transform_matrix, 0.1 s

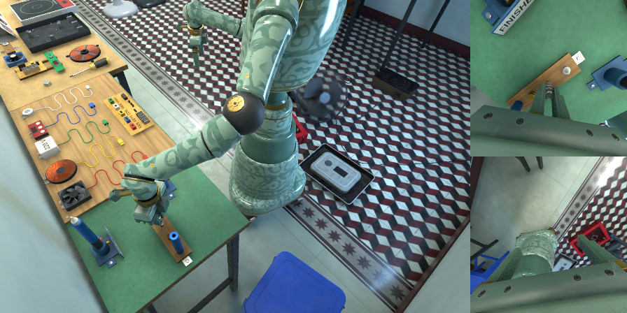R 355 -208 873, 0 0 -100, 0 -100 0, 110. L 345 619 859, 0 1 -100, -13 -99 0, 13. Base. Camera 88 982 1625, 5 -62 -78, -100 -8 0
right matrix: 1.000 0.000 -0.001 0.355 0.000 -1.000 0.000 -0.208 -0.001 0.000 -1.000 0.873; gripper: 0.110
left matrix: 0.991 -0.133 -0.004 0.345 -0.133 -0.991 0.005 0.619 -0.005 -0.005 -1.000 0.859; gripper: 0.013
base: 0.000 0.000 0.000

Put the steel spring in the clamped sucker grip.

right matrix: 1.000 0.000 0.000 0.355 0.000 -1.000 0.000 -0.208 0.000 0.000 -1.000 0.873
left matrix: 0.989 -0.145 -0.004 0.345 -0.145 -0.989 0.001 0.616 -0.004 0.000 -1.000 0.903; gripper: 0.010
